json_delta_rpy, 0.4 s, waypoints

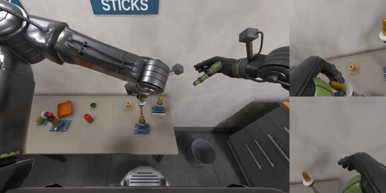R 461 -222 404, 23 63 -74, 94 -34 0, 96, tips 15 -12 123, 21 106 124, 4 106 125, -13 107 122, -28 104 102. L 397 14 328, 3 -2 -100, -87 -50 -2, 13, tips 15 -33 124, 24 -60 126, 7 -60 126, -10 -42 58, -22 -41 52. Base. Head 0 49. Camera 101 -2 674, 66 0 -75, 0 -100 0

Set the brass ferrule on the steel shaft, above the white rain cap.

{"right": {"position": {"x": -0.1, "y": 0.3, "z": 0.1}}, "left": {"position": {"x": -0.5, "y": 0.3, "z": -2.9}, "grip": 0.00, "thumb": {"thumb_x": -0.2, "thumb_y": -8.0, "thumb_z": -2.0}, "index": {"index_x": -0.9, "index_y": 4.0, "index_z": -1.8}, "middle": {"middle_x": -0.4, "middle_y": 5.1, "middle_z": -2.5}, "ring": {"ring_x": -0.3, "ring_y": 0.5, "ring_z": -0.3}, "little": {"little_x": 0.3, "little_y": 0.0, "little_z": -0.1}}, "base": {"forward": 0.0, "left": -0.1, "turn_left": 0.0}, "head": {"pan": 0.1, "tilt": 0.0}}
